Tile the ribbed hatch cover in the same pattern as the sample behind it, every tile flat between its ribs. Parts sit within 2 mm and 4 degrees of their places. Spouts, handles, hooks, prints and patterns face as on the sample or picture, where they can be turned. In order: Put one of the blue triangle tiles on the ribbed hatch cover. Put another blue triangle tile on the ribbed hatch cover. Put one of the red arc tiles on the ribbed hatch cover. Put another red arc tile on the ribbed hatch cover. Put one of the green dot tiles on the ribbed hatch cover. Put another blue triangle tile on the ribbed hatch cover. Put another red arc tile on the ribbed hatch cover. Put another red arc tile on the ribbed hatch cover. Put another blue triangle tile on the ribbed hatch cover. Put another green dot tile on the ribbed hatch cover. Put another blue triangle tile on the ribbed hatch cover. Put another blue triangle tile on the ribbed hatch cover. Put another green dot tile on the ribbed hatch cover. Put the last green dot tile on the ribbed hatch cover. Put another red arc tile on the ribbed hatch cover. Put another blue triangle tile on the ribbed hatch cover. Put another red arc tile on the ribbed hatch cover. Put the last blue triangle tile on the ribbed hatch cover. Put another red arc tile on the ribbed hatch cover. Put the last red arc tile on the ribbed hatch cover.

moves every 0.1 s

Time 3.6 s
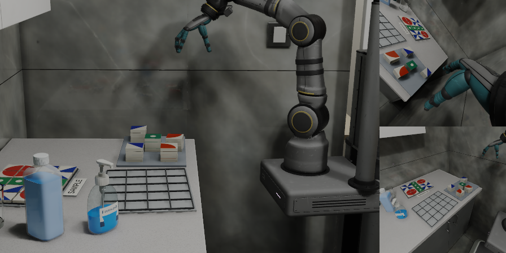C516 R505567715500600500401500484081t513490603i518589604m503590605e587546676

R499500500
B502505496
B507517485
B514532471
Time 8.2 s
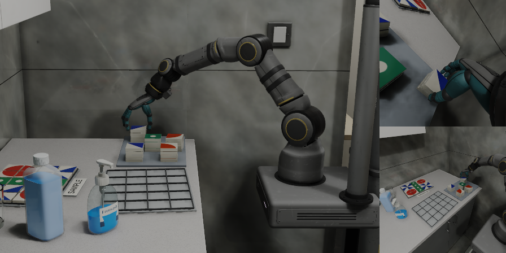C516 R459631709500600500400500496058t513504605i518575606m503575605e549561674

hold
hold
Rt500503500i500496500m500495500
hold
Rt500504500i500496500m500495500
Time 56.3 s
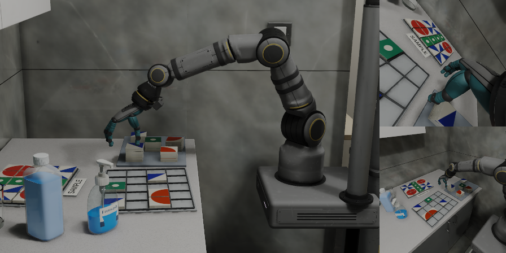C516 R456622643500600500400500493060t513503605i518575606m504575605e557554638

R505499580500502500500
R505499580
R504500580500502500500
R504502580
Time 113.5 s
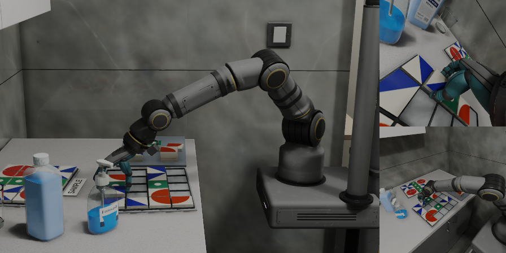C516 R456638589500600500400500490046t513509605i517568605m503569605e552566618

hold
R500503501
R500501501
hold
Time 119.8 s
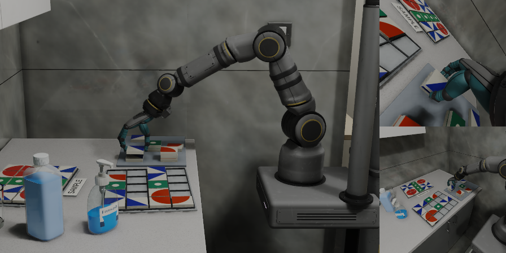C516 R462632661500600500400500501047t513509605i518568605m503568605e557553648

R517473485500524500500
R523479480500532499500
R527486477500537500500
R529491476500540500500
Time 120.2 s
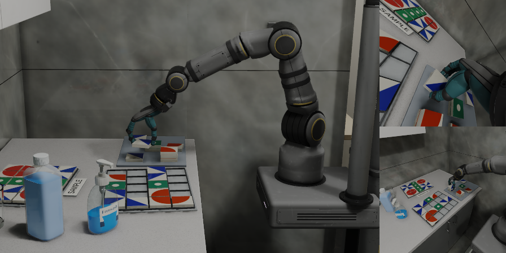C516 R468626655501600499403501526047t513509605i518568605m503568605e565550643

R529495476501542501500
R529497476501543501500e517502472
R529500476502543501500
R530503476501543501500
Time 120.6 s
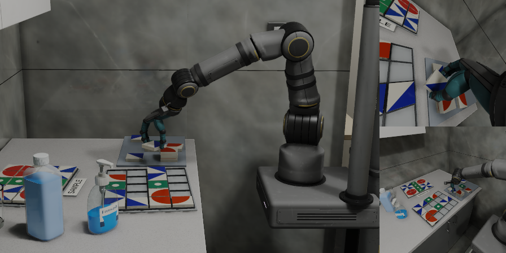C516 R477626647500600499427501568046t513509605i518568605m503568605e571550636

R530507475501543500500
R530512475501542500500
R530516475501541500500
R529520476500540500500
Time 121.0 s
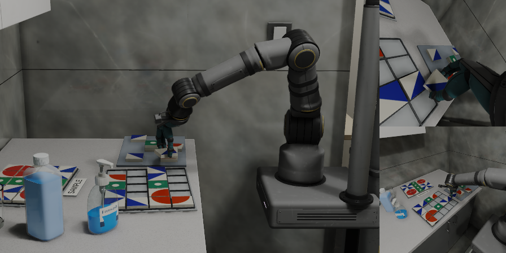C516 R486629640500600500462500592046t513509605i518568605m503568605e572554624

R525521480500534500500
R519520486500526499500
R512516491500516499500
R506510496
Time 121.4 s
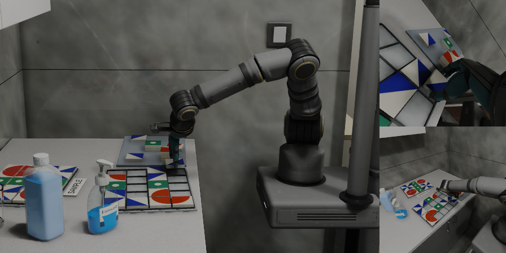C516 R492635635500600500488500599046t513509605i518568605m503568605e571559616

hold
hold
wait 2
R500505501
R501509501
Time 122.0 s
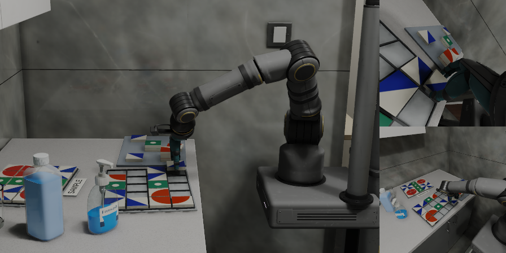C516 R493636635500600500490500599046t513509605i518568605m503568605e570559615

R501511501
R500510501
R500507501
hold
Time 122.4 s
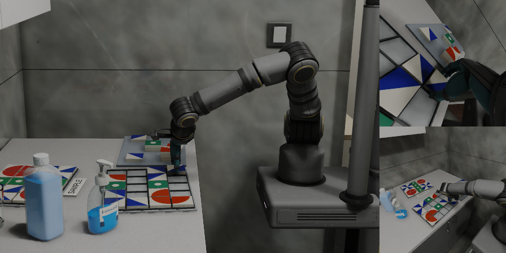C516 R493639635500600500490500599046t513509605i518568605m503568605e570560614

hold
hold
Rt500509500i500495500m500497500
Rt500503500i500498500m500499500
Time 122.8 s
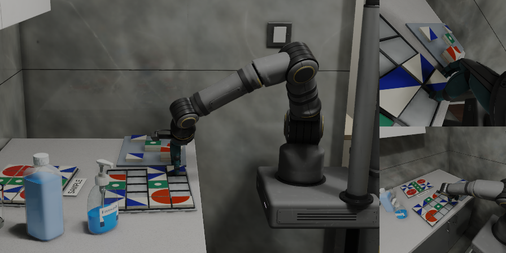C516 R493639635500600500490500599047t514509605i518568605m503568605e570560614

Rt500499500i500501500m500501500
Rt500499500i500501500
Rt500498500i500502500m500502500
Rt500498500i500503500m500503500
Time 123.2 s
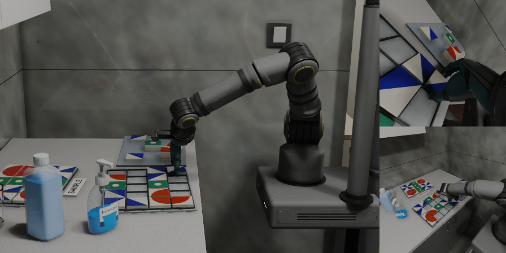C516 R493639635500600500489500599050t513506605i518569605m503569605e570560614

Rt500495500i500507500m500506500
Rt500497500i500505500
hold
Rt499500500
R499497502
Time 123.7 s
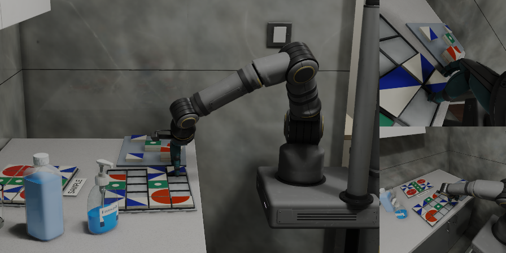C516 R493639635500600500490500599059t513503605i518575605m503575605e570560614

R499486504
R497473508
R493466519
R488466532500501500500
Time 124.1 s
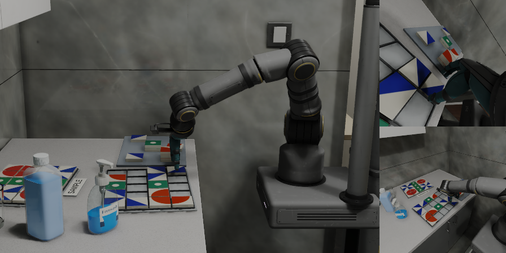C516 R493635636500600500489500599060t513503605i518575605m503575605e571558616

R482471547500502500500
R478477558500503500500
R475485566500503500500
R473492569500503500500
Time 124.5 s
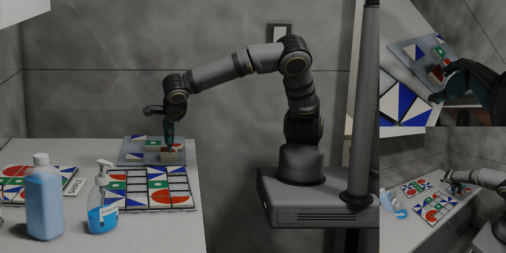C516 R487626651500600500492500600060t513503605i518575605m503575605e566557621

R473500571500503500500
R473506571
R474511569500503501500
R476514564
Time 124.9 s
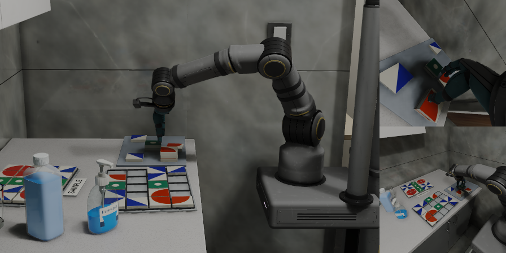C516 R479626669501600500494500600060t513503605i518575605m503575605e555560625

R481516551
R487515536
R493510521500501500500
hold
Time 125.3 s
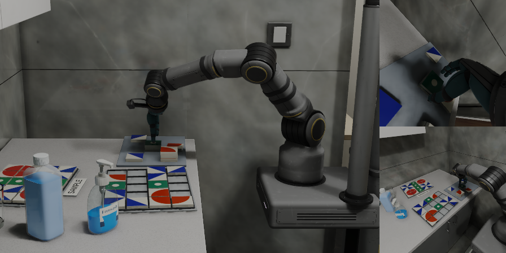C516 R474631685500600500496500600060t513503605i518575605m503575605e547563629

R498502504
hold
hold
hold
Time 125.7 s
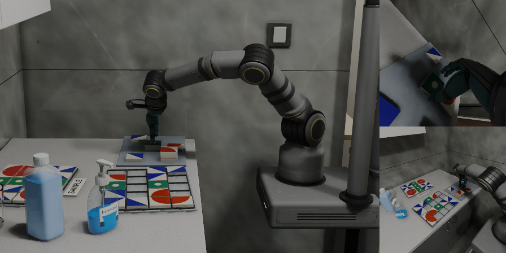C516 R473632686500600500497500600060t513503605i518575605m503575605e546564629

R500507500
R500513500
R500516500
R500513501
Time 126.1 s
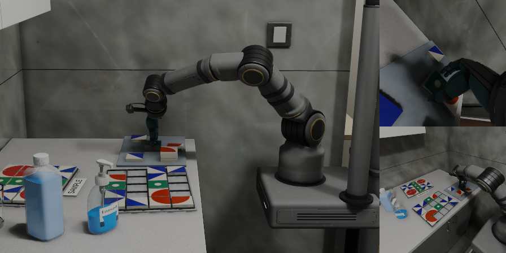C516 R473634685500600500497500600060t513503605i518575605m503575605e545565628

R500508501
hold
hold
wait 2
Rt500504500i500494500m500495500
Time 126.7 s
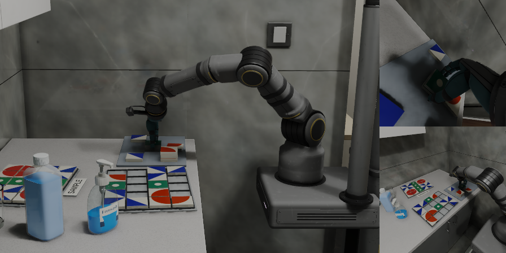C516 R473636685500600500497500600060t513503605i518575605m503575605e544565628

Rt500509500
Rt500503500i500495500m500495500
Rt500503500i500496500m500495500
Rt500500499i500498500m500499500
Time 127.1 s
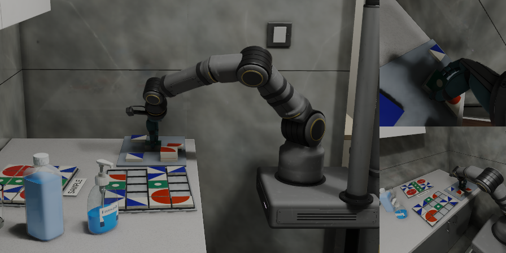C516 R473636685500600500497500600049t513508605i518569605m503570605e544565628

Rt500505500i500497500
Rt501510500i500495500m500499500
Rt501511500i500494500m500498500
R500494499t501511499i500492499m500495499
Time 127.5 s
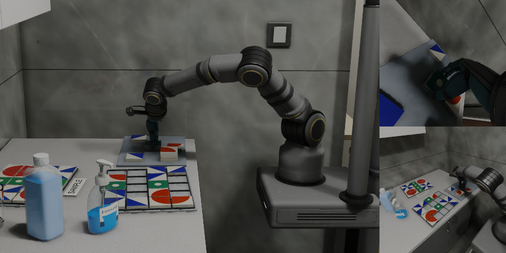C516 R473636685500600500497500600047t513510605i518569605m503570605e544565628

R500483495i500491499
R499474485
R498470471500499500500t500511499
R497473454
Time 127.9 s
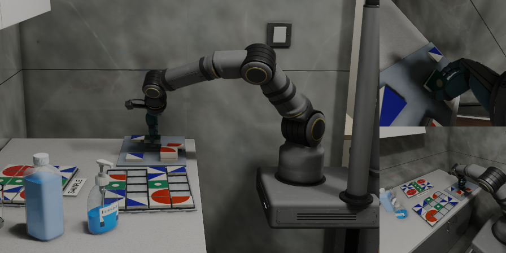C516 R473631682500600500497500600047t513509605i518568605m503569605e547564628

R495479440500498500500
R495485430
R495491425500498500500
R495495423500498500500
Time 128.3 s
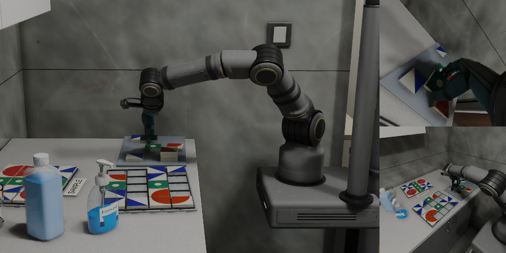C516 R471625660500600500495500600047t513509605i518568605m503569605e551563623

R495498423
R495501423500498500500
R495505423
R495510423500498500500
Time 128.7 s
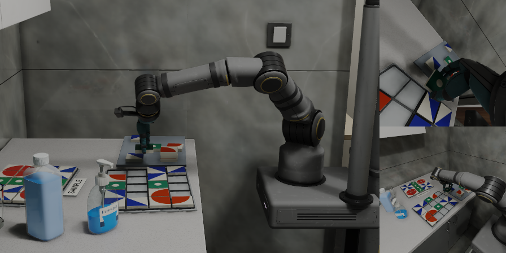C516 R470625637500600500493499600047t513509605i518568605m503569605e552567616

R495514423
R495518424499498500500
R495520427
R496521438499498500500
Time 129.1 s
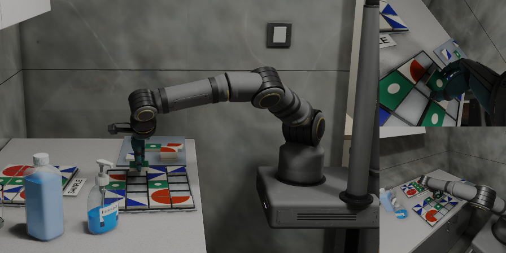C516 R468631614500600501491499600047t513509605i518568605m503569605e549575610

R497520454
R499516471
hold
hold
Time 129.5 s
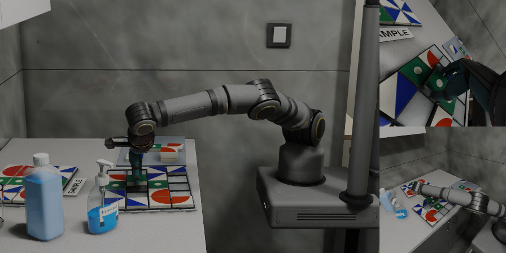C516 R468635605500600500490500600047t513509605i518568605m503569605e546582607

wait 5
R500499502
hold
hold
hold
R500504501t502512499i499492499m500496500
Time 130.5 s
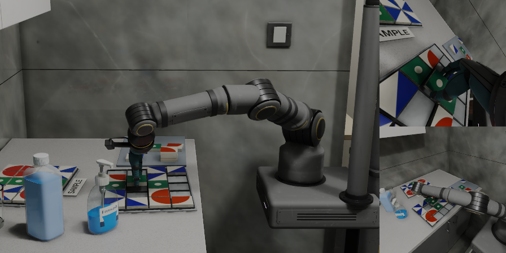C516 R468636604500600500490500599047t513509605i518568605m503569605e546582607

R501509501500501500500
R501511501
R500510501
R500506501
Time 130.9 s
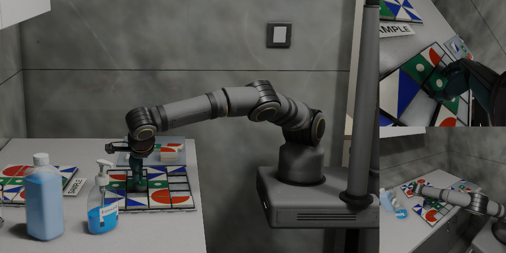C516 R468639604500600500491500600046t514509605i517568605m503568605e546583606

R500503501
Rt500512499
R500500501
hold
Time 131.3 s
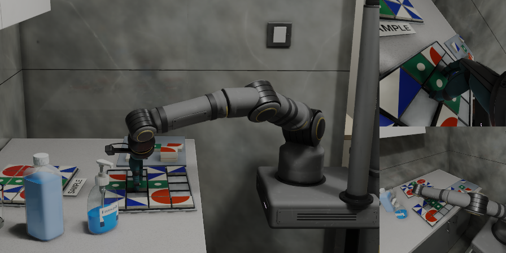C516 R468639604500600500491500600046t513509605i517568605m503568605e546583606

hold
Rt500506500i500496500m500498500
Rt501500500i500500501m500499500
Rt500499500i500501500m500501500
Rt500499500i500502500m500502500
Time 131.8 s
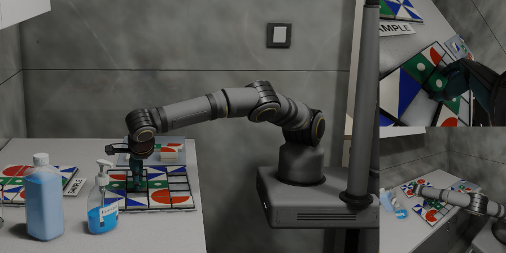C516 R468639604500600500491500600049t514507605i518569606m503569605e546584606

Rt500498500i500502499m500503500
Rt500498500i500503500m500503500
Rt500496500i500505500m500505500
hold
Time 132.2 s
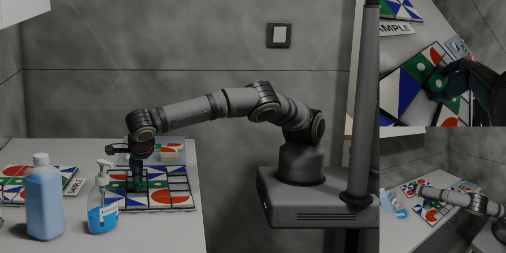C516 R468639604500600500491500600057t513504605i518574605m503574605e546584606

Rt499498500
hold
R500493502
R500480503
R500469510
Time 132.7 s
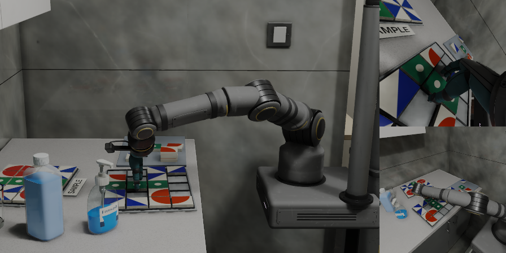C516 R468637605500600500491500600060t513503605i518575605m503575605e546583607

R501465520e506484506
R502468535500501500500
R504474550
R505480563500502500500
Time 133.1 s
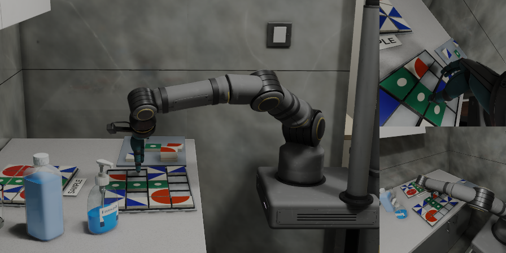C516 R469627614500600500491500600060t513503605i518575605m503575605e549577609

R505487572
R505493576
R505497577500502499500
R505499578
